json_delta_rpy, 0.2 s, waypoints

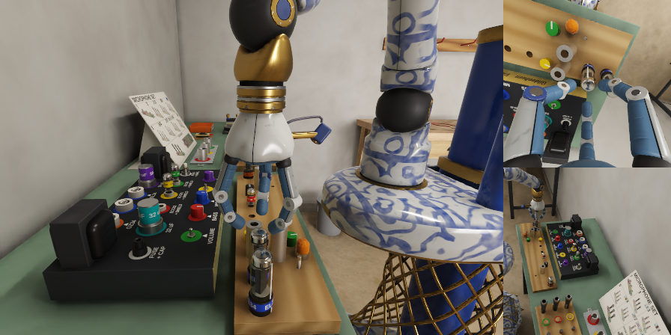R 407 255 136, 0 -1 -100, 26 97 -1, 39, tips 0 -28 147, 24 14 147, -24 13 147. Base. Camera 435 577 318, -5 -95 -32, -100 5 1

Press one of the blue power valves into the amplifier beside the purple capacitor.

{"arm": {"position": {"x": -0.1, "y": -0.6, "z": 0.0}, "rotation": {"roll": 0.1, "pitch": 0.1, "yaw": -0.3}, "thumb": {"thumb_x": 0.0, "thumb_y": 0.0, "thumb_z": -0.8}, "index": {"index_x": 0.0, "index_y": 0.2, "index_z": -0.6}, "middle": {"middle_x": -0.5, "middle_y": 0.6, "middle_z": -0.6}}}
